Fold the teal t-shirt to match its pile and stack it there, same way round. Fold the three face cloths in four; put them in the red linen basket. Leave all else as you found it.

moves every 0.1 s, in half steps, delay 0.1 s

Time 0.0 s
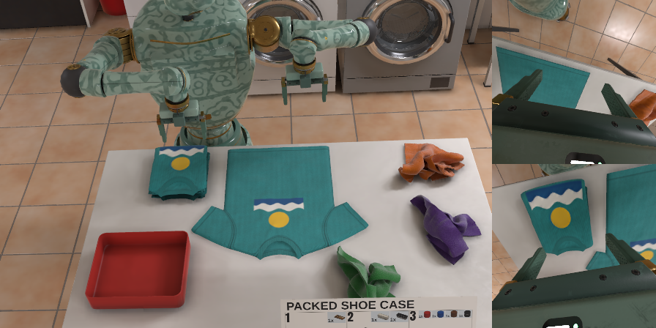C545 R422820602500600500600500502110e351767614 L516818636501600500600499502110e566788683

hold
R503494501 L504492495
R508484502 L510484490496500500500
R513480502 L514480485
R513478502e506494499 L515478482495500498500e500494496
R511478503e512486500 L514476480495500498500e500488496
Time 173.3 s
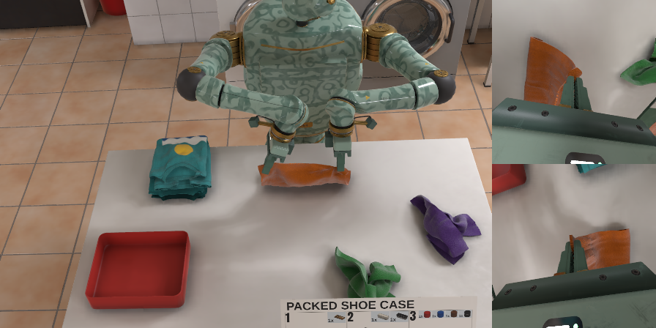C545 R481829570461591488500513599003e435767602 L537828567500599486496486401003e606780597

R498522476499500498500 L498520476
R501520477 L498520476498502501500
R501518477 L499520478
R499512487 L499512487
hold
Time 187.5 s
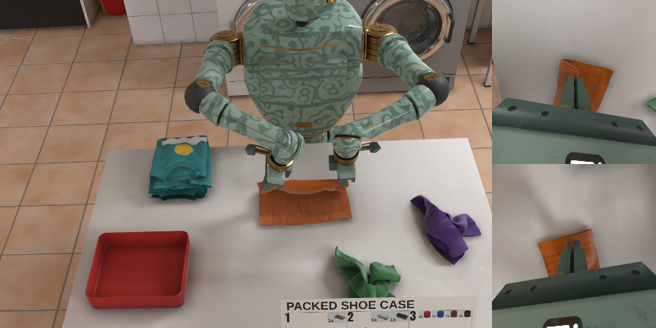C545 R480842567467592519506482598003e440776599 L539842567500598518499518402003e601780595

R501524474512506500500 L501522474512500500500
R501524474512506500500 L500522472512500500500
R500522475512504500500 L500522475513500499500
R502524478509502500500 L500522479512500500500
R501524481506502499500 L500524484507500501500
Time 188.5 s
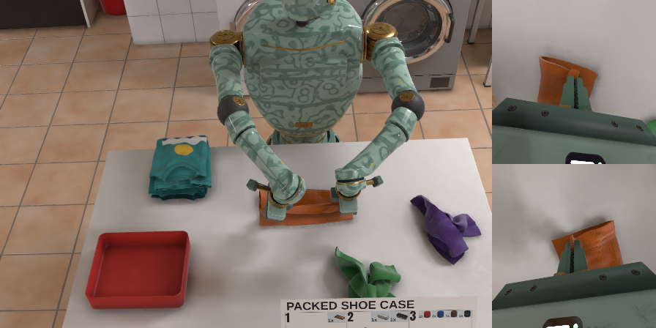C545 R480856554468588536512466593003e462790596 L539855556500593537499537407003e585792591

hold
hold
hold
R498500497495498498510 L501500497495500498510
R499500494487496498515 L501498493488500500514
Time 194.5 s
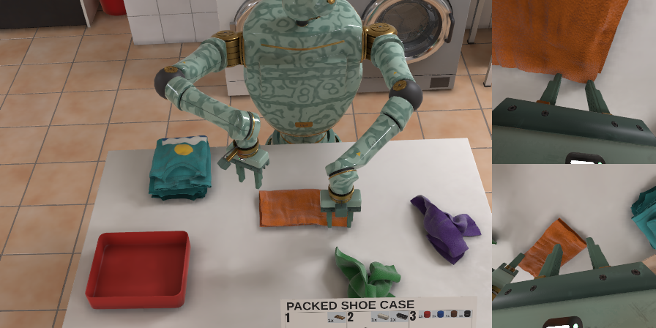C545 R471826558500600500415500553045e419770608 L534859542500600500600500495044e582782591

R499498498500486500500 L500504509
R501498497500486500500 L499502510
R501498497500486500500 L500502509
R501500497500486500500 L501502511
R500500496498486501500 L501502511
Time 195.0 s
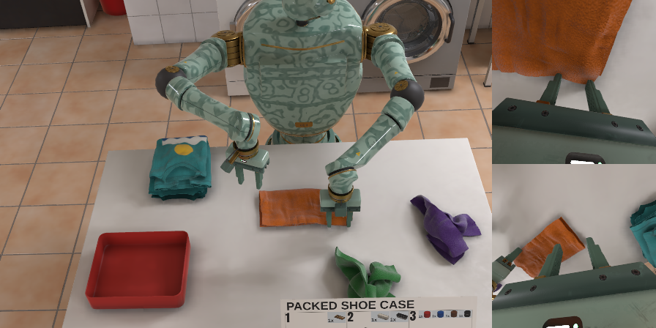C545 R471826556500600501409500540045e420769608 L534860544500600500600500495044e583782591

R500498496500486500500 L501502511
R501498497500486500500 L500502512
R501500497500488500500 L500502512
R500500496500488500500 L500498509
R500498496500486500500 L502488508
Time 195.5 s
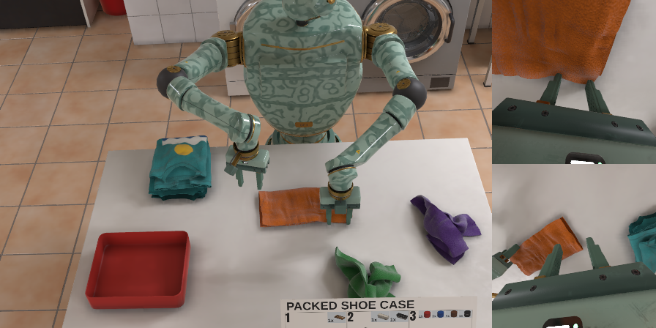C545 R471826555500600501404500529045e421769607 L534860546500600500600500495044e585781592

R500498496500484500500 L501476506
R501498497499484498500 L502468503
R501498497497484499500 L505468509
R500498496498484501500 L514466533500498500500
R502498495500482500500 L526466559500494500500
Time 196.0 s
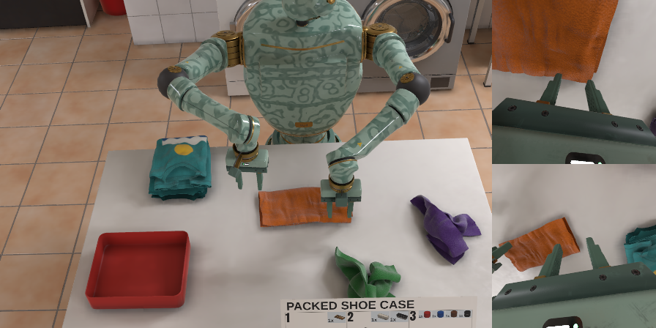C545 R471826554500600500401500514045e421769607 L535853548500600500600500495044e587777592

R502498496500482500500 L532464569500492500500e553446525
R501500497500482500500 L529466568502494499500e547452526
R499500498 L518480545502496499500
L507494517
hold
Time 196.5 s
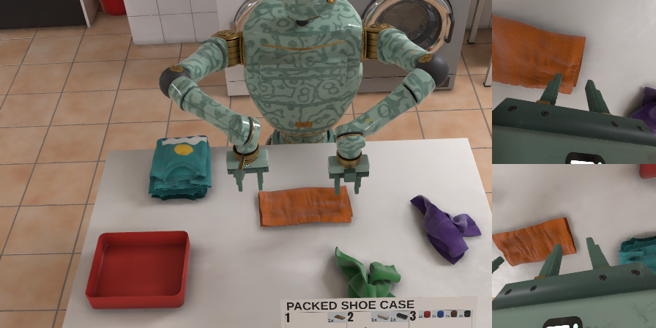C545 R471826553500600500400500500045e423768606 L542846562500600499600500500044e600766598

hold
L498516505500500504500
L496536509500500509500
L495546512500500509500
L497542511500500509500
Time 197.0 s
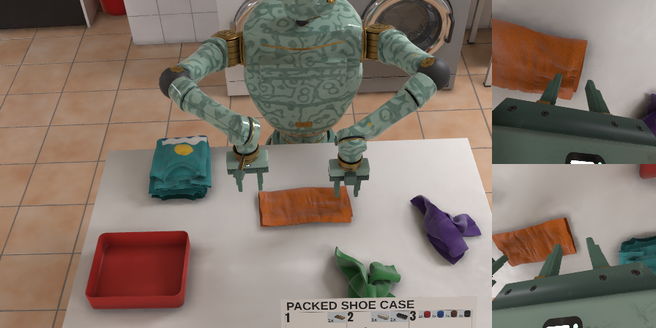C545 R471826552500600500400500501045e423769606 L541851563496600500600504500044e601769598

L498530508
L499518503
L498512501
L498510501
L501510502
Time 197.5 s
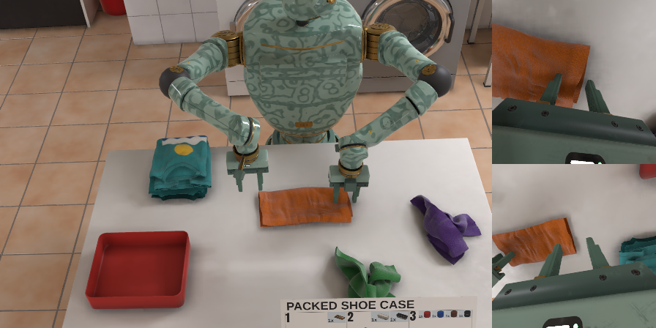C545 R471826552500600500400500501045e422769606 L541858565493600500600507500044e602774597

L501510502
L501506502
hold
L501502502
hold
L501502502500500500497
L500502500
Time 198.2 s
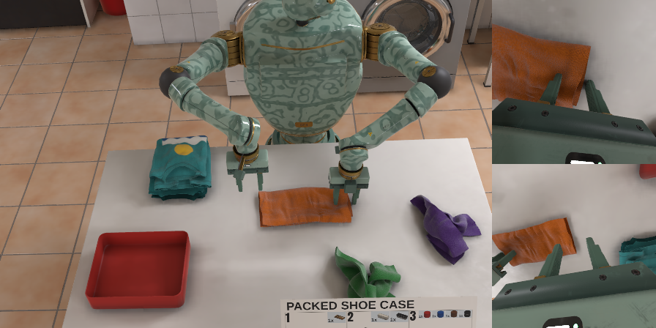C545 R471826552500600500400500501045e423769606 L541860565493600500600507500044e603775596

L498502501499500498493
hold
L498502501502500499497
L497502502
L497502502499500498495
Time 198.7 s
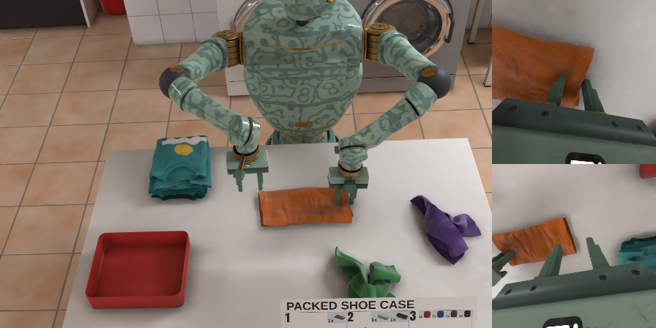C545 R471826552500600500400500501045e423769606 L540860564493600500600507500032e602775596

hold
L498504501500500500496
L497504502
L498502501502500499496
L496504500
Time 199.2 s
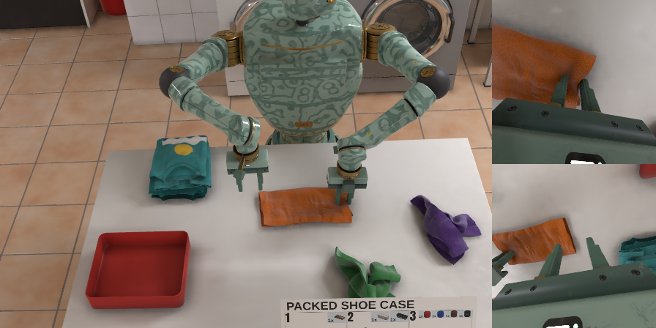C545 R471826552500600500400500501045e423769606 L539860565492600500600508500024e602775596

L497504502499500498494
L497504502
L498504501500500500496
L498504501
L498506501502500499495
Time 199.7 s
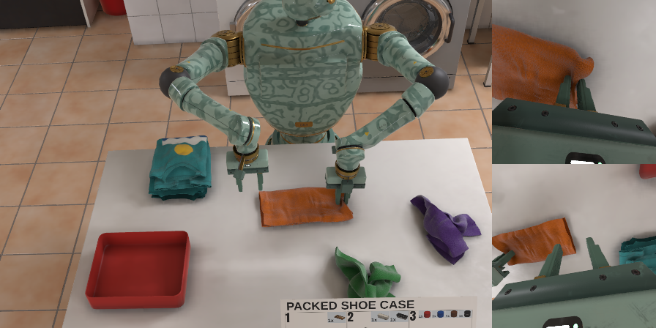C545 R471826552500600500400500501045e423769606 L538859564493600499600507500013e601775596

hold
L498506501501500497497
hold
L497508502500500500500
hold
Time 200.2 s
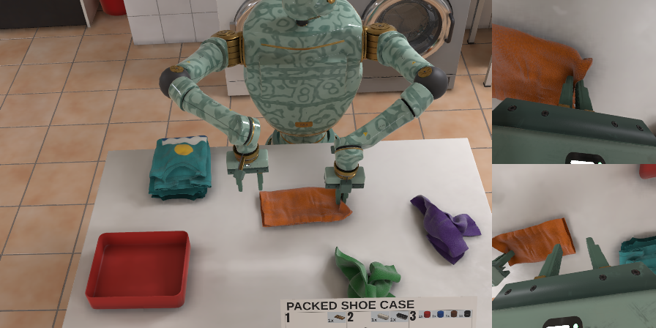C545 R471826553500600500400500501045e423769606 L538859564493600500600507500006e600775596

L497508502
hold
hold
hold
R470500496500508500500 L494496501
